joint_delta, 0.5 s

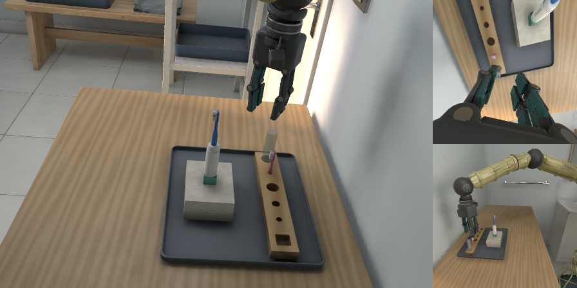R joints 111 -3 53 59 -50 -73 -15, 886 167 164, -2 0 -100, -90 44 1, 38. Torso joints 611. Base. Camera 770 -595 582, 3 82 -57, 99 4 10

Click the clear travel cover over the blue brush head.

R441485529437449491208499 B500500500
